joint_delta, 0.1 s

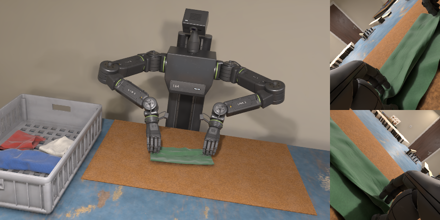R joints 89 42 -106 108 38 -48 70, 571 -97 18, 16 6 -99, 93 34 17, 28, tips 13 18 105, 18 59 106, 4 58 106, -12 60 103, -24 62 92. L joints 92 49 -111 121 31 -58 84, 524 132 17, 16 -3 -99, -97 19 -16, 28, tips 12 -18 104, 18 -59 105, 3 -59 105, -11 -60 103, -24 -63 93. Torso joints 618. Base. Camera 1864 26 807, -91 -7 -41, -12 99 10

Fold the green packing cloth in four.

R520482494485575469476509t500497500i500506499m499505499r501504500l501503500 L518486502484580488474509t500504500i499495500m501495500r501495499l501498500
